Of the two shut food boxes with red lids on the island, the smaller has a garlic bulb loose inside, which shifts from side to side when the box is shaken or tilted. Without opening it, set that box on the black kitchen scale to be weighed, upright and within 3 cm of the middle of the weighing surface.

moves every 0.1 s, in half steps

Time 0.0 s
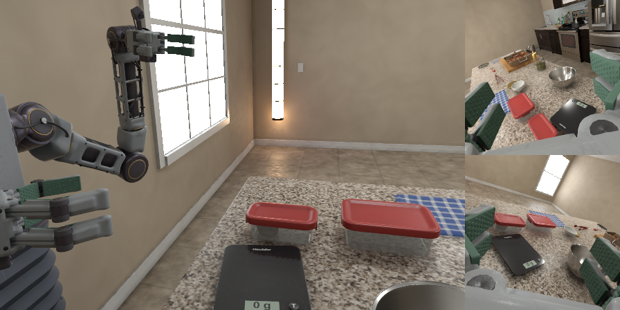C517 R455541344579507561562485423112e350615289 L464492458570512430430497429112e408583514

R496498498 L496496498
L500502496502500502500
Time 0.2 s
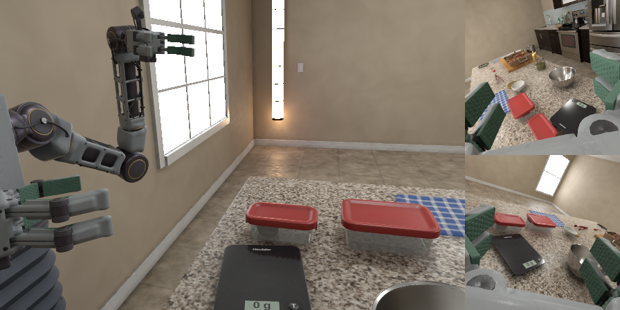C517 R455541344579508561562485423112e350615289 L464492458570512430430497429112e408583514

L507512495504498504500
L519532490505494509500
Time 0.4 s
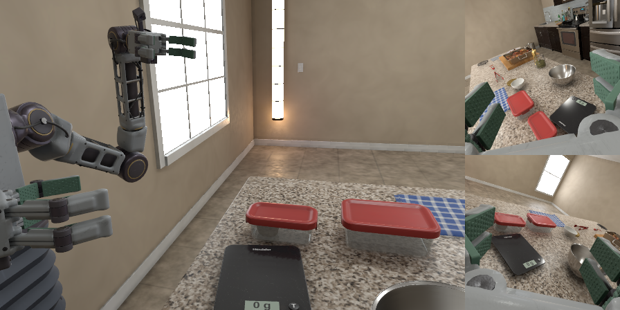C517 R455541344579508561562485423112e350615289 L466495457571514431431496428112e408582515

L532552483509490515500
L542570478512488519500
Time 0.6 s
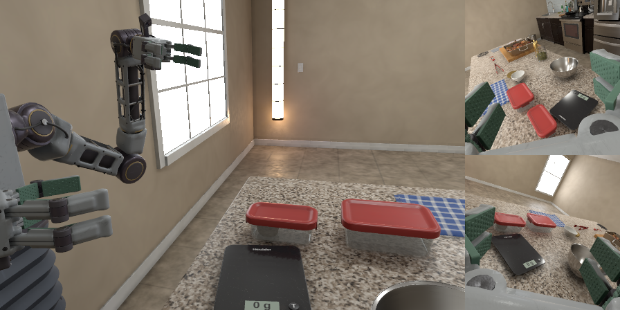C517 R455541344579508561562485423112e350615289 L470501455572521434434495425112e406583515

L551582475516486524500
L555590473518484526500
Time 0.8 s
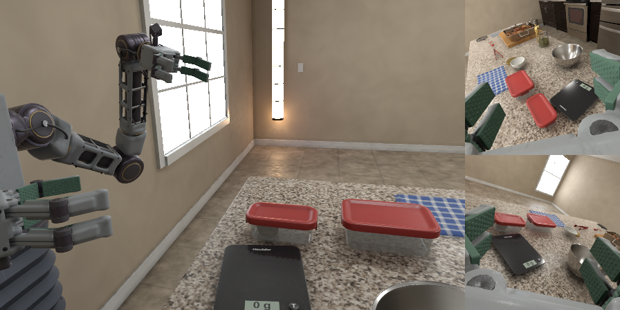C517 R455541344579508561562485423112e350615289 L476511453573531440438493422112e404583516

R498496500 L555590473518484526500
L555588471516484526500
